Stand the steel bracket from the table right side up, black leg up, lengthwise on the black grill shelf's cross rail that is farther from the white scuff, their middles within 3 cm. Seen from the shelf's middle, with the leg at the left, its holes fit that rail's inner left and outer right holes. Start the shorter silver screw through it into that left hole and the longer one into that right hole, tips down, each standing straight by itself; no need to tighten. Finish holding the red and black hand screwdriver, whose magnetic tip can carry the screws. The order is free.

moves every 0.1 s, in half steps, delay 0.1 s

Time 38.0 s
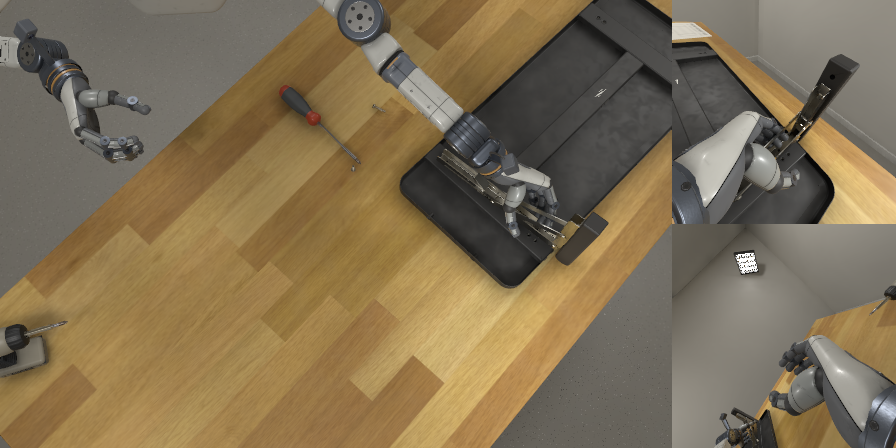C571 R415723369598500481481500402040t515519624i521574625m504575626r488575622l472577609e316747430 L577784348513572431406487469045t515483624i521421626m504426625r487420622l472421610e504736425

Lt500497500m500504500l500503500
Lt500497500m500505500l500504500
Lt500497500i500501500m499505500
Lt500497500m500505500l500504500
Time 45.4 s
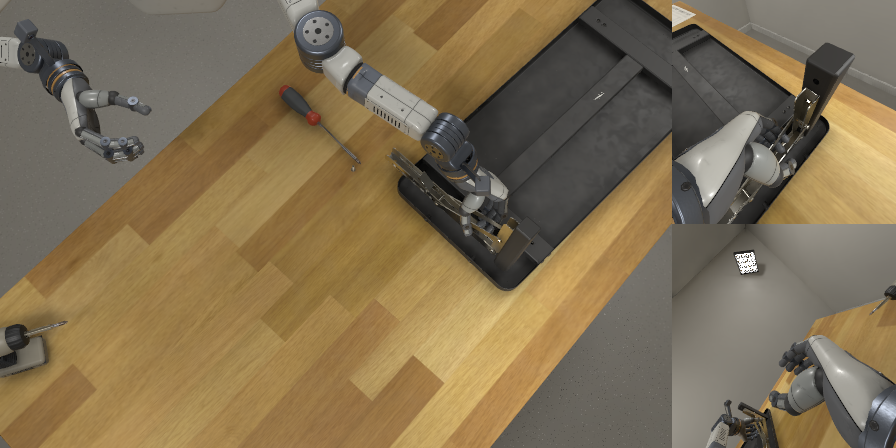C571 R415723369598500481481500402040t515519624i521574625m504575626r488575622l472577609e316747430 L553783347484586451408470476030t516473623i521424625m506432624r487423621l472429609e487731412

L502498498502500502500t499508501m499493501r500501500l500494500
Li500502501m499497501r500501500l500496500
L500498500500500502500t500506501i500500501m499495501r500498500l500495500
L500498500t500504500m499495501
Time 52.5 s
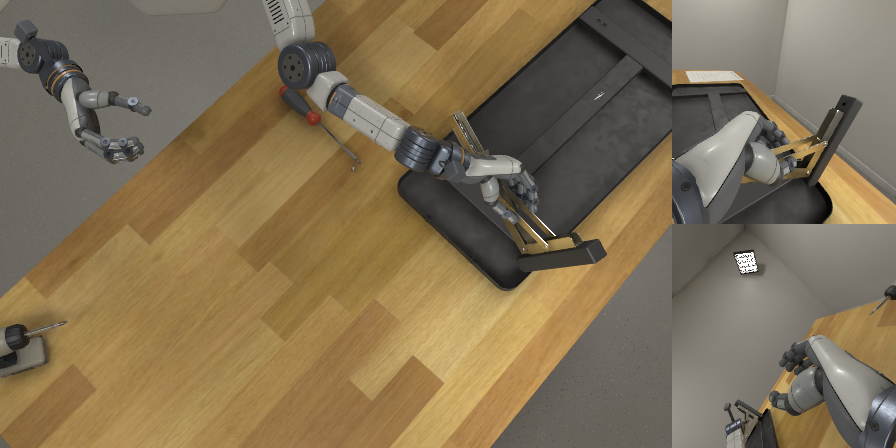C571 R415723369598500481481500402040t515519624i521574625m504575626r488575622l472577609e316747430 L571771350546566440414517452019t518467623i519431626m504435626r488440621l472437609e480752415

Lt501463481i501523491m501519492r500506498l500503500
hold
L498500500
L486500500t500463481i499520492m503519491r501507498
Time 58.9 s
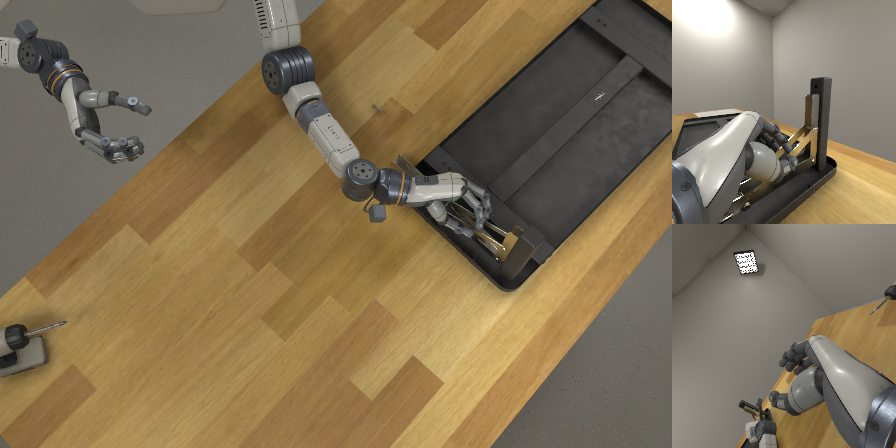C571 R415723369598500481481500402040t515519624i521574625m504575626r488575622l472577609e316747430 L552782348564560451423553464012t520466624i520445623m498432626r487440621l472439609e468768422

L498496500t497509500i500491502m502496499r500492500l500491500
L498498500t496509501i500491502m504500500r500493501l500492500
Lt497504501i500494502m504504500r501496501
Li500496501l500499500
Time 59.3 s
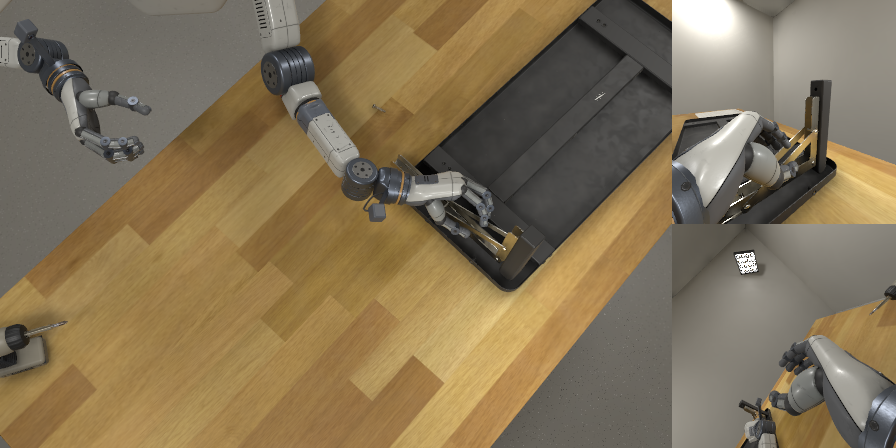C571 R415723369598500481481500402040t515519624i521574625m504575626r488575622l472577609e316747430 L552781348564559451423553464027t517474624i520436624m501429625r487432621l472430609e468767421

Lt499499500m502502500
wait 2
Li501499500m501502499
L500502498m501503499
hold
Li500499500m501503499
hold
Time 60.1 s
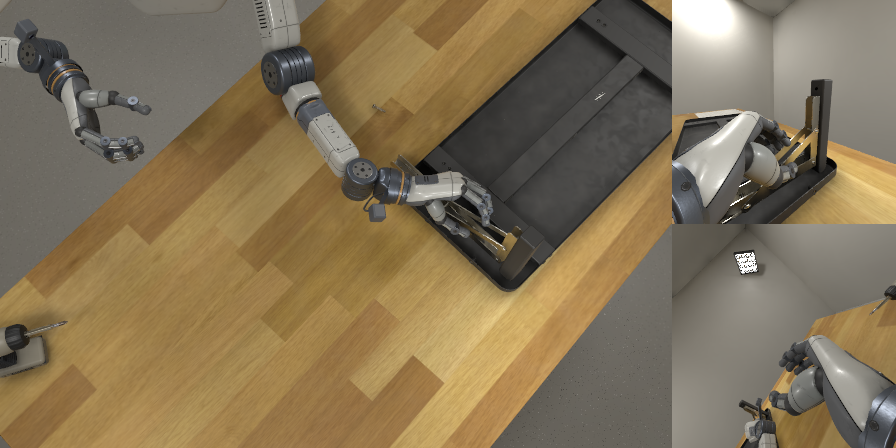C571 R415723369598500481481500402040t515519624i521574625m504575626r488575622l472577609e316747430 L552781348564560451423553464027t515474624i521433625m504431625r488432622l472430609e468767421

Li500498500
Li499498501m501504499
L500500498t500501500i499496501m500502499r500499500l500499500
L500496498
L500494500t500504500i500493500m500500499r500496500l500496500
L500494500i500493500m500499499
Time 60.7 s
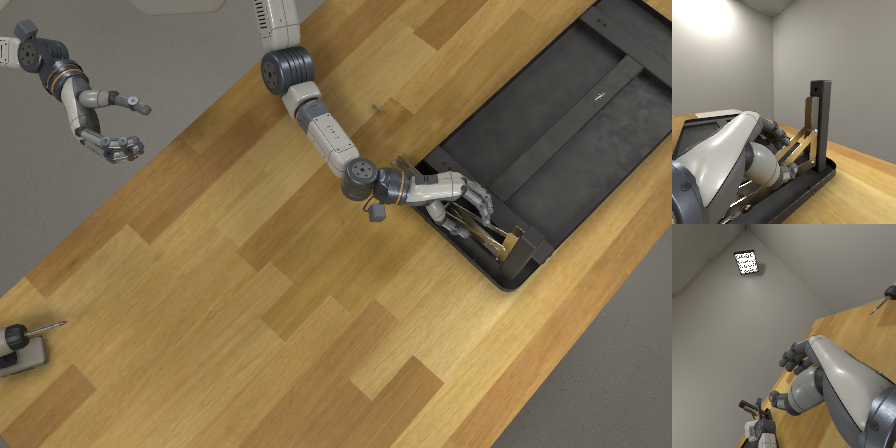C571 R415723369598500481481500402040t515519624i521574625m504575626r488575622l472577609e316747430 L552781348564559451423553464029t515475624i521431626m504431625r488431622l472429609e468767421

Lt500506500i500495500m500495500r500495500l500495500
L500498502500498500500t500504500i500498500m500495501
L502498502
hold
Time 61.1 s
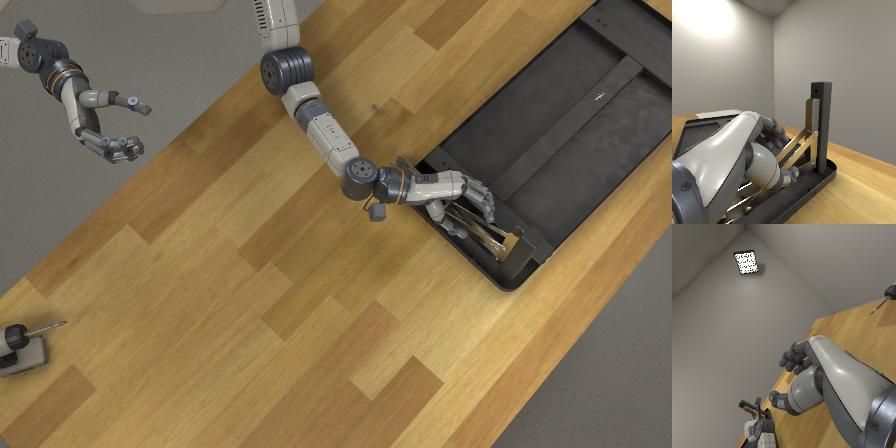C571 R415723369598500481481500402040t515519624i521574625m504575626r488575622l472577609e316747430 L552780348564560452423553463040t515480624i521425626m504427625r488426622l472424609e468767421

L500498500t500503500i500498500m500496500r500497500l500497500
L500498500e491496497
hold
Ll500499500
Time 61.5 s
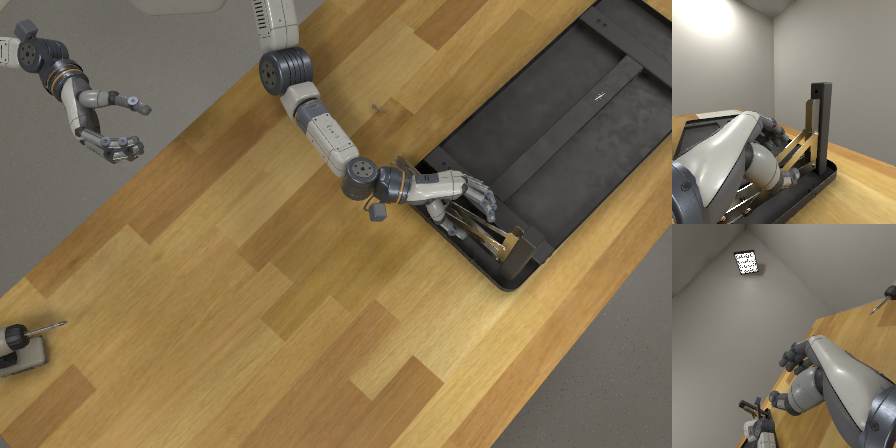C571 R415723369598500481481500402040t515519624i521574625m504575626r488575622l472577609e316747430 L552780348564560452423553463045t515483624i521423625m504423625r488423622l472421609e467766420

Lt500504500i500496500m500497500r500496500l500496500
L502498502
hold
Lt500501500
L502502500497500505500t500502500i500498500m500498500r500498500l500498500
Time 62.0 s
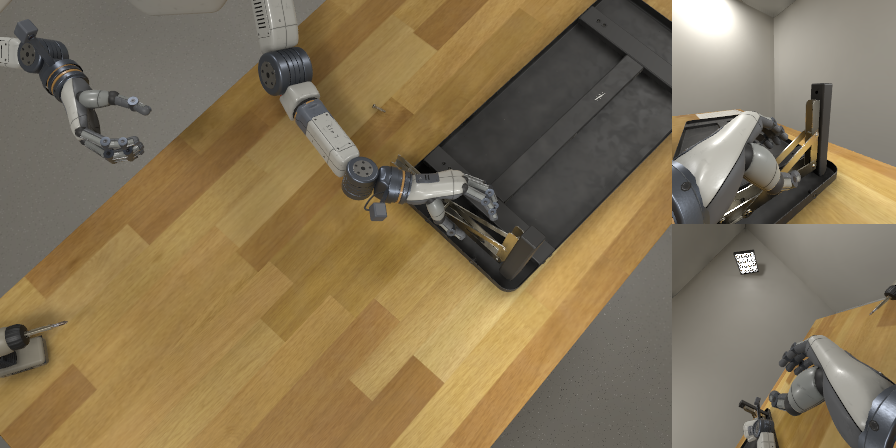C571 R415723369598500481481500402040t515519624i521574625m504575626r488575622l472577609e316747430 L552779348564560452423553463052t515487624i521420625m504420625r488419622l472417609e467766420

L504504501488500514500
L504504501481500519500t500504500i500497500m500496500r500497500l500497500
L506504501479500522500
L506506499479500522500i500497500r500497500l500498500
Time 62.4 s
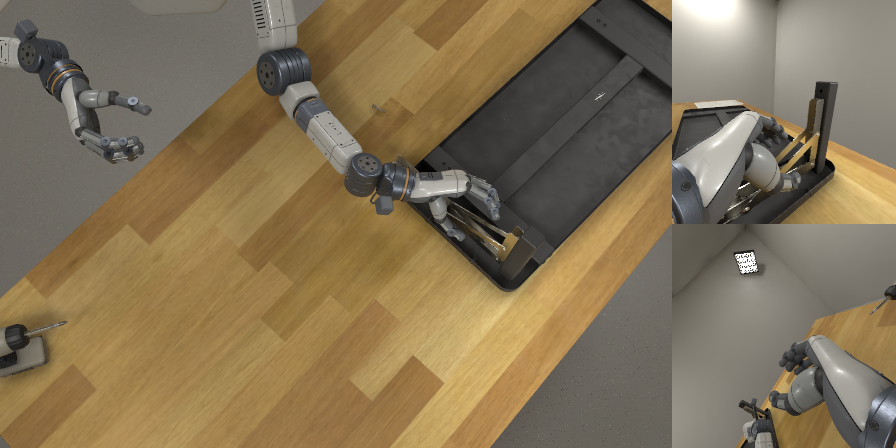C571 R415723369598500481481500402040t515519624i521574625m504575626r488575622l472577609e316747430 L552780348559561447419543459056t515489624i521418625m504418625r488417622l472415609e466766420

L506508499479498520500
L506508499479498520500i501500500r500499500l501500500
L506506499479500522500i500501500r500501500l500501500
L504506499479500522500t500499500m500501500
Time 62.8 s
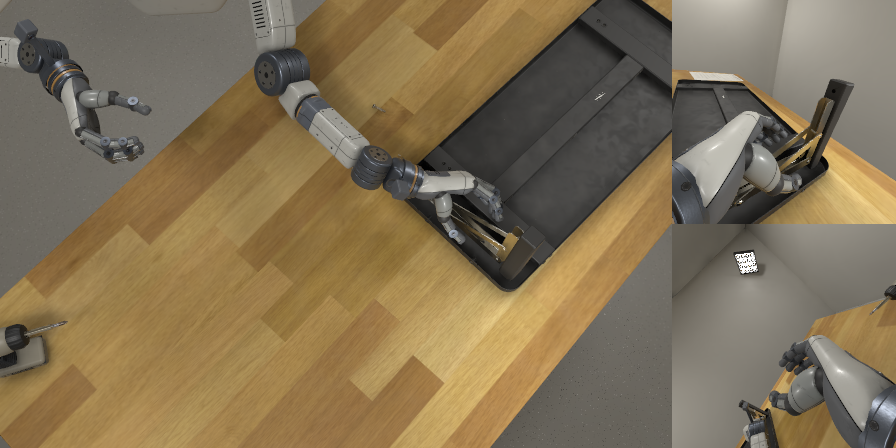C571 R415723369598500481481500402040t515519624i521574625m504575626r488575622l472577609e316747430 L554782348550560438414522453060t515491624i521415625m504416625r488415622l472413609e466764419

L504506499479498522500i500501500l500501500
L504508499485498517500r500501500
L502504500493500507500
hold
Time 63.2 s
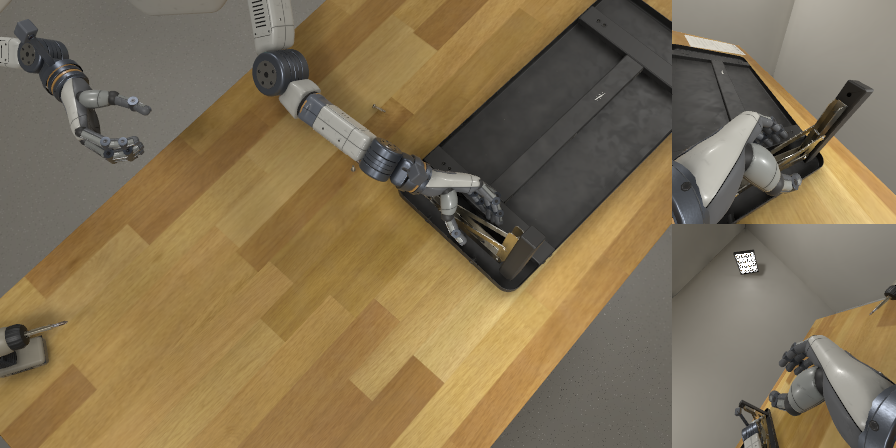C571 R415723369598500481481500402040t515519624i521574625m504575626r488575622l472577609e316747430 L554783347541557429413502451059t515490624i521416625m504416625r488416622l473414609e466763417

hold
hold
L500498500500500502500t500495500i500502500m500501500r500504500l500504500
L500496502t501484499i500508500m500504500r500506500l500506500
Lt500495500i500505500m500505500l500504500
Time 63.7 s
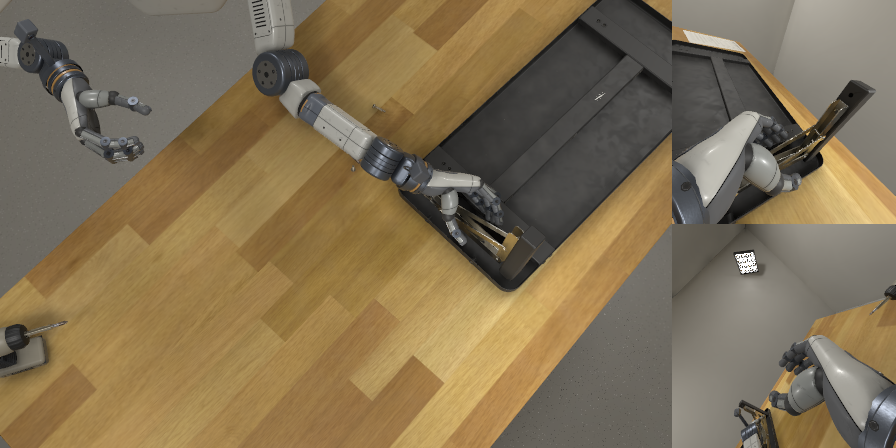C571 R415723369598500481481500402040t515519624i521574625m504575626r488575622l472577609e316747430 L554783347540557429413500451055t515488624i521418625m504417625r488418622l473417610e465762417

L500500500t500497500i500505500m500505500r500505500l500503500
Lt500498501i500505500m500505500r500505500l500504500
Lt500497500i500505500m500505500r500505500
Lt500497500i500505500m500505500r500505500l500503500
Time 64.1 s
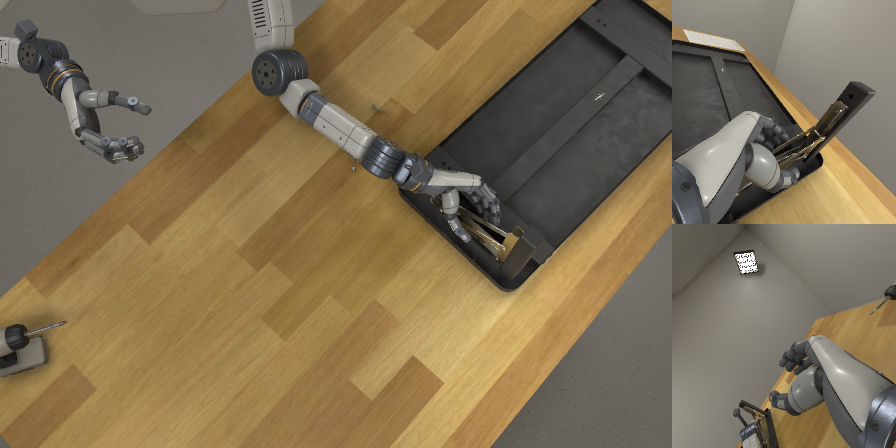C571 R415723369598500481481500402040t515519624i521574625m504575626r488575622l472577609e316747430 L554783347540558429413500451041t515480624i521425626m504423625r488425622l473422609e465762417

Lt500496500i500505500m500505500r500505500l500504500
Li500505500m500505500r500505500
Lt500496500i500503500m500505500r500505500l500504500
Lt500496500i500500499m500505500r500505500l500504500
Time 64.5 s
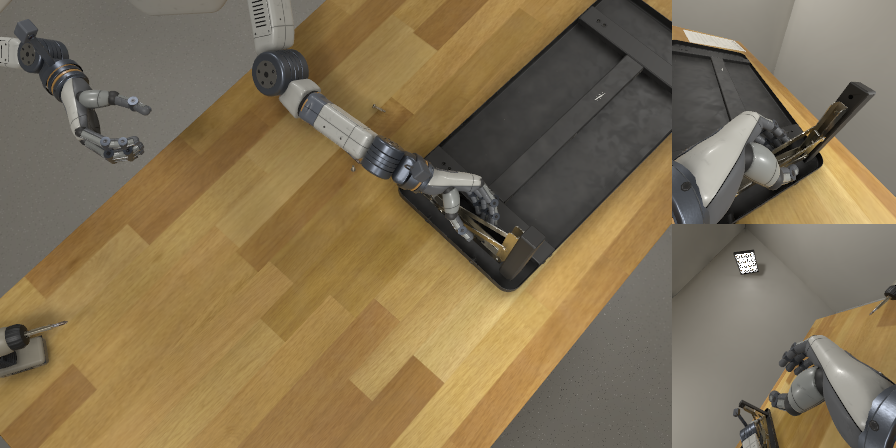C571 R415723369598500481481500402040t515519624i521574625m504575626r488575622l472577609e316747430 L554783347540557429413500451032t515476624i521430626m504429625r488430622l473426609e465762417

Lt500496500m500505500r500505500l500504500
Lt500496500m500505500r500505500l500505500
Lt500496500i500499500m500501500r500505500l500505500
Lt500496500r500505500l500505500
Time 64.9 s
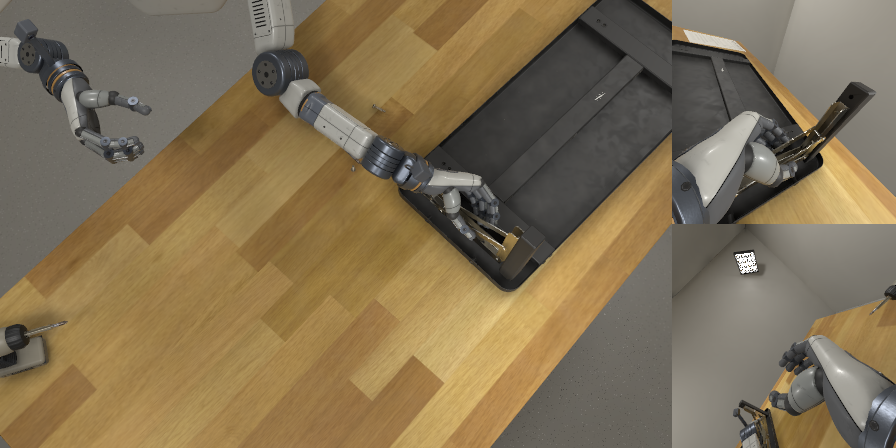C571 R415723369598500481481500402040t515519624i521574625m504575626r488575622l472577609e316747430 L554783347540558429413500451025t515472624i521429625m504434626r488436622l473431610e465762417

Lt500498499m500502499r500499500l500502500
Lt501482494i499509498m500508497
Lt504467485i499517495m500512495r500499499
Lt505460479i499522493m500514494r500504498
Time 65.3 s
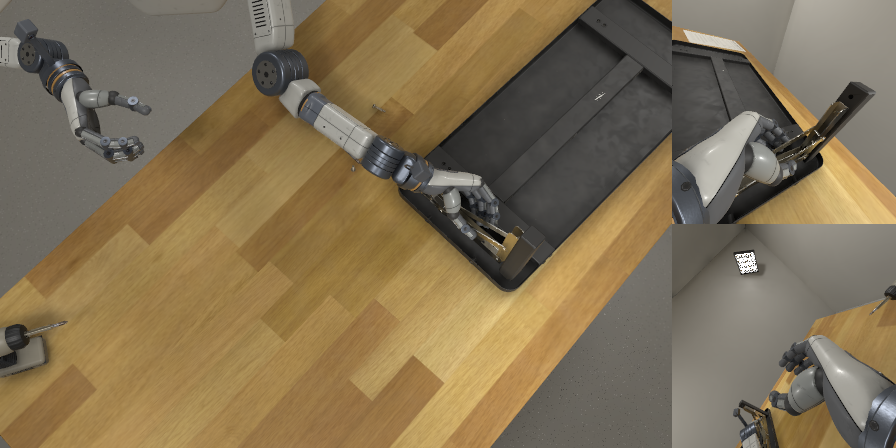C571 R415723369598500481481500402040t515519624i521574625m504575626r488575622l472577609e316747430 L554783347540558429413500451022t516469624i521429625m504434626r488437622l473435610e465762417

Lt504462480r500508497
Lt504463481i500523493m501512495l500501500
hold
hold
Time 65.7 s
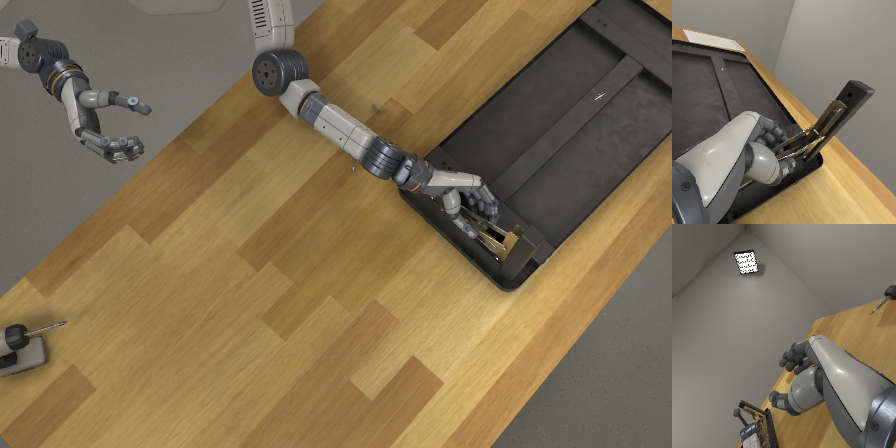C571 R415723369598500481481500402040t515519624i521574625m504575626r488575622l472577609e316747430 L554783347540557429413500451018t516467623i521430625m503437625r487437621l473435610e465762417

hold
hold
hold
L500494502
hold
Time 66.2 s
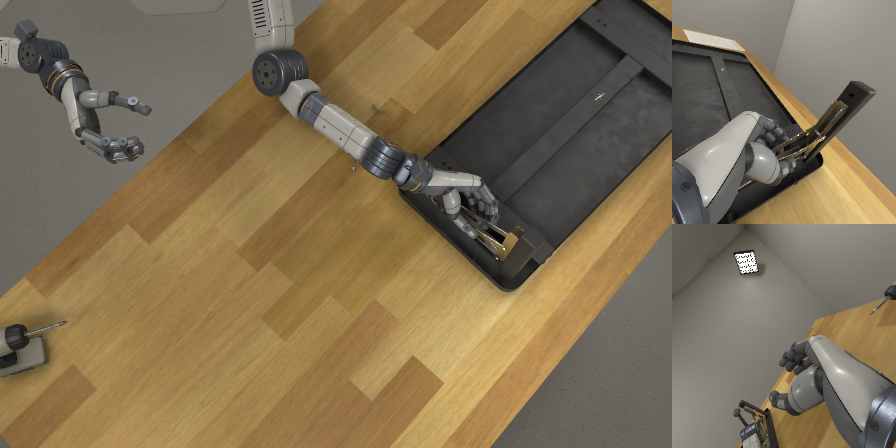C571 R415723369598500481481500402040t515519624i521574625m504575626r488575622l472577609e316747430 L554783347540558429413500451018t516467623i522430625m504437625r487437621l473436609e465762417

hold
hold
L500478500
L500462502
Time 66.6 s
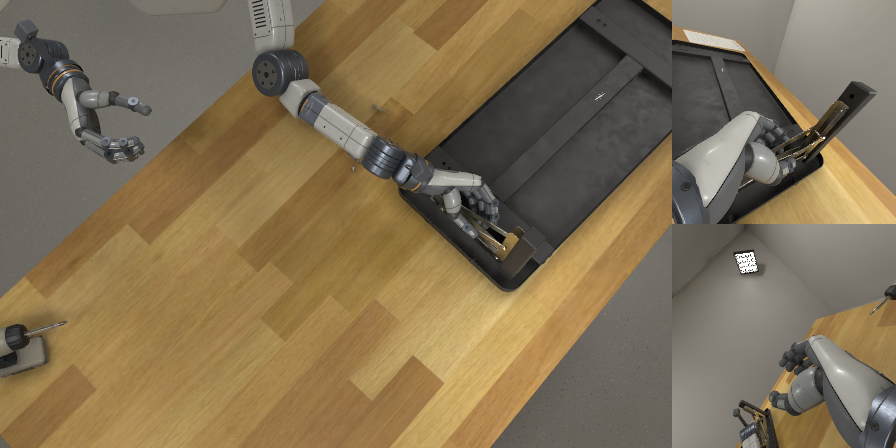C571 R415723369598500481481500402040t515519624i521574625m504575626r488575622l472577609e316747430 L554782347540558429413500451018t516467623i522430625m504437625r487437621l473436610e465762417

L500454502
L498454502
L498456500
L498460500
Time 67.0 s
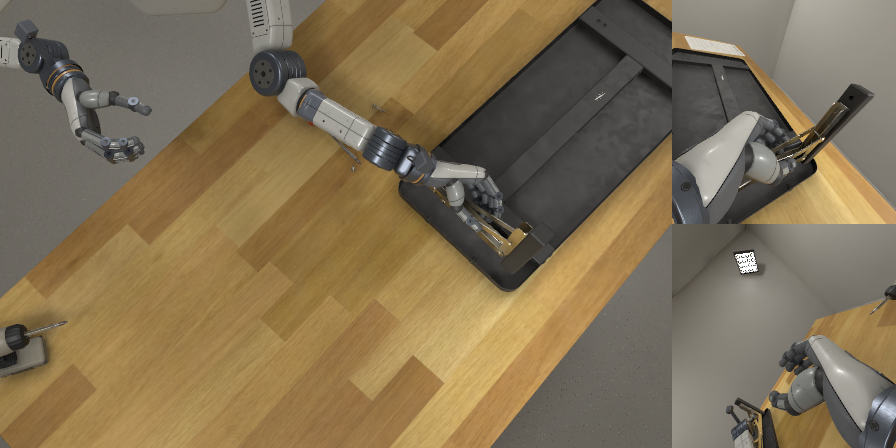C571 R415723369598500481481500402040t515519624i521574625m504575626r488575622l472577609e316747430 L554773347540558429413500451018t516467623i522430625m504438625r487437621l473436610e464759415

L498474502
L498490502
L500496500
Lt502463480r501506498
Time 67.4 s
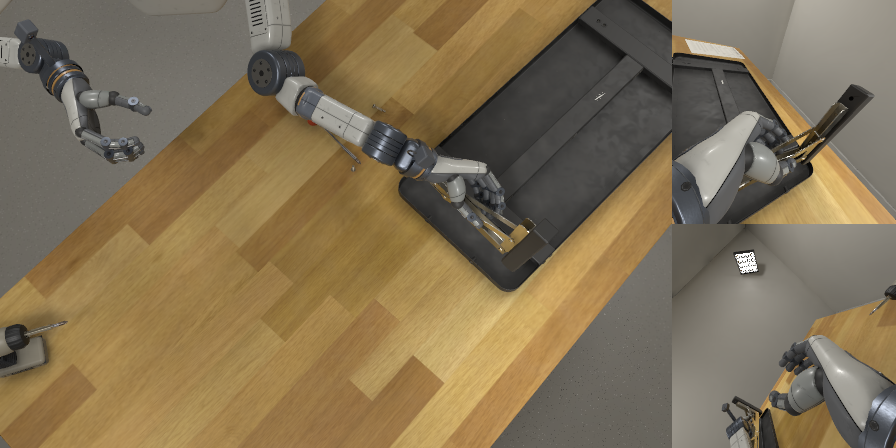C571 R415723369598500481481500402040t515519624i521574625m504575626r488575622l472577609e316747430 L554770347540558429413500451018t516467623i522430625m504438625r487437621l473436609e464757414

L504494501
L525498504497500496500
L550502506495498495500
L562504508495498495500
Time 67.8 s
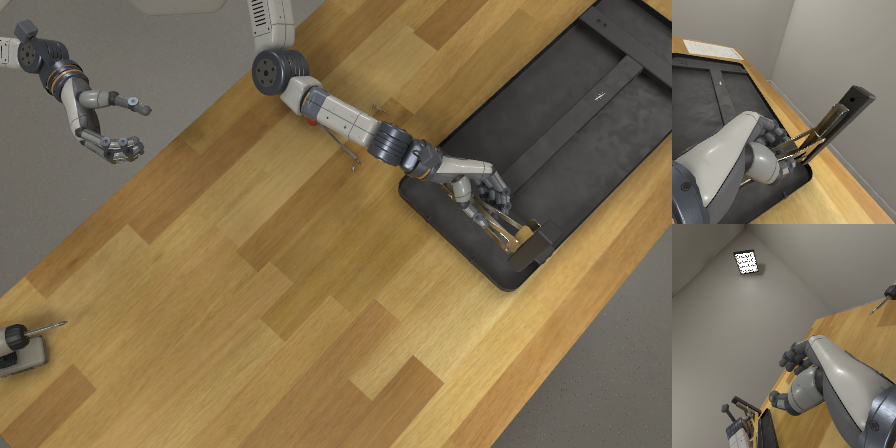C571 R415723369598500481481500402040t515519624i521574625m504575626r488575622l472577609e316747430 L560770348541556428413501450018t516467623i522430625m504437625r488437621l473436609e469757415

L562500506495500495500
L560500506495500495500
L556500507
L534500507497500496500
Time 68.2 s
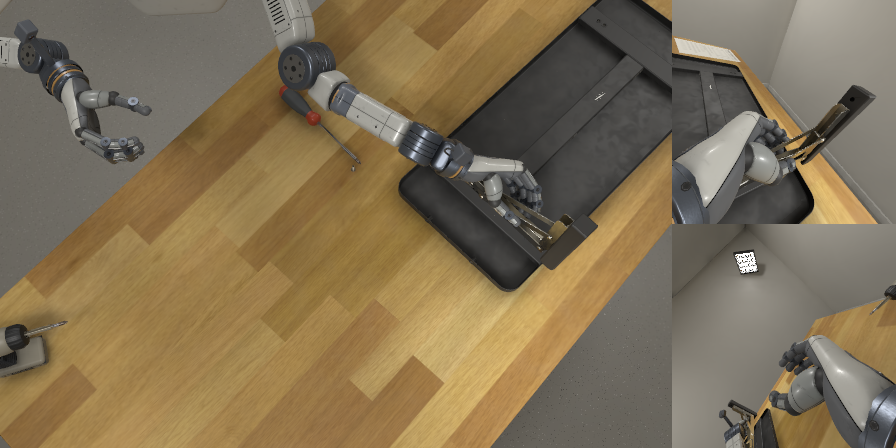C571 R415723369598500481481500402040t515519624i521574625m504575626r488575622l472577609e316747430 L572772348543553427413502450018t516467623i522430625m504437625r488437621l473436609e478755416

hold
hold
hold
L498498498498496500500
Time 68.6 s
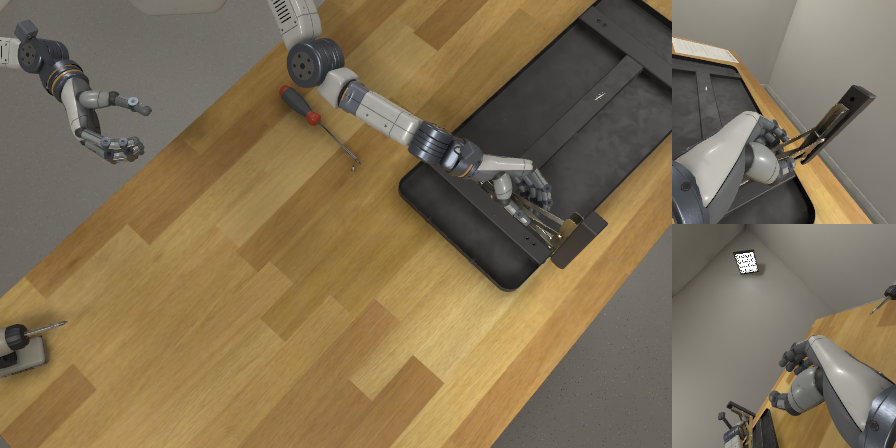C571 R415723369598500481481500402040t515519624i521574625m504575626r488575622l472577609e316747430 L575772349543552427413502450018t516467623i522430625m504437625r488436621l473436610e482754417

L495498497498494500500
hold
hold
L500496502
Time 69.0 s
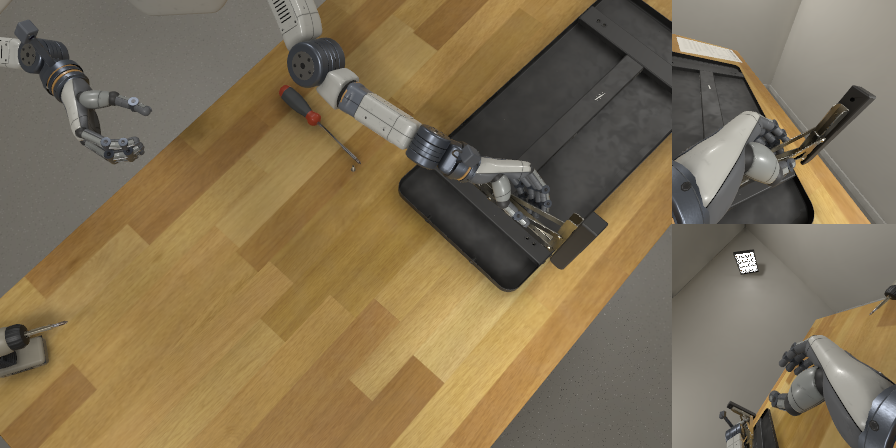C571 R415723369598500481481500402040t515519624i521574625m504575626r488575622l472577609e316747430 L575772348545552427415502448018t516467623i522430625m504437625r488436621l473436609e482754417

hold
Lt502464482i498523492r501506499
hold
L498496500
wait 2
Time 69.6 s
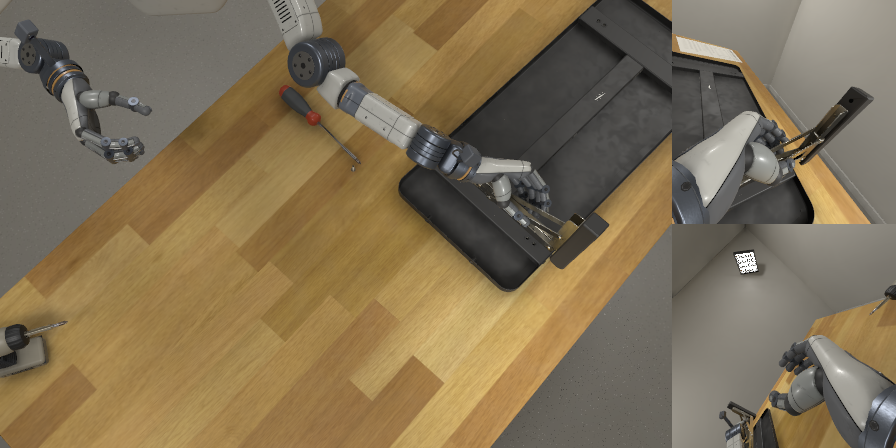C571 R415723369598500481481500402040t515519624i521574625m504575626r488575622l472577609e316747430 L575772348545552427415502448018t515467623i520430625m503437625r488436621l473436609e483754417

L498496500498500500500
hold
hold
R498504500 L498500502
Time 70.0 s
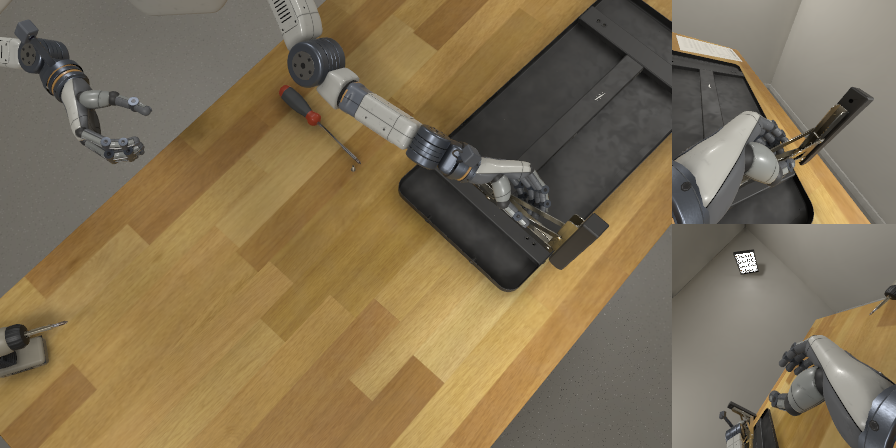C571 R415723369598500481481500402040t515519624i521574625m504575626r488575622l472577609e316747430 L575772348545552427415501448018t515467623i520430625m503437625r488436621l473436609e482754417

R498518500e500518500 L498514502e497514496
R498532500e500532500 L498530500e497528496
R500538500e500538500 L500536500e500536498
R500534502e500536500 L500530500e500536498
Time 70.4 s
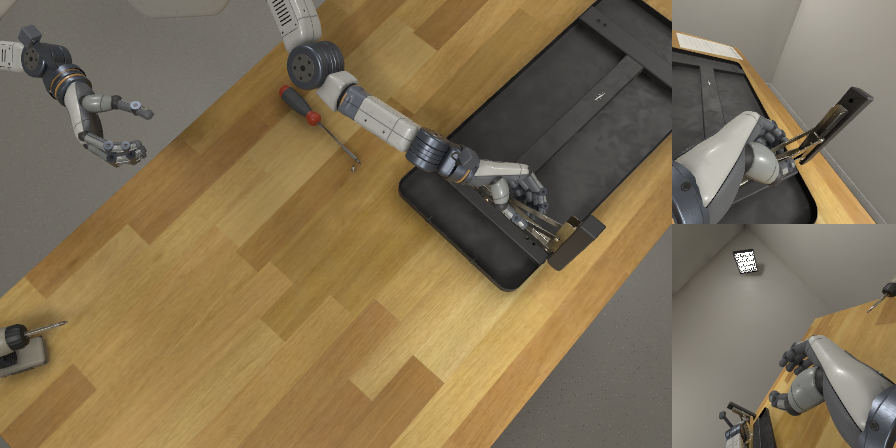C571 R415728369598500481481500402040t515519624i521574625m504575626r488575622l472577609e316751430 L575776348545552427415501448018t515467623i520430625m503437625r488436621l473436610e482757417

R498522502e500526498 L500518502e500528498
Le500512498
hold
hold
